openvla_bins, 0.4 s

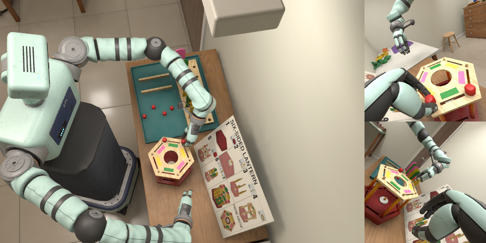R 11 296 1221, 3 7 100, 29 -95 6, 25, tips 13 21 104, 18 58 105, 3 59 105. L 6 81 1333, -39 37 84, -4 -92 39, 8, tips 13 -24 104, 13 -51 105, 5 -37 58. Base. Camera 1439, 2 -39 -92

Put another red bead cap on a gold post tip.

128 128 128 128 128 128 80 128 128 128 128 128 128 128 128 128 128 131 134 128 128 128 0 128 128 128 128 128 128 128 128 128 128 128 128
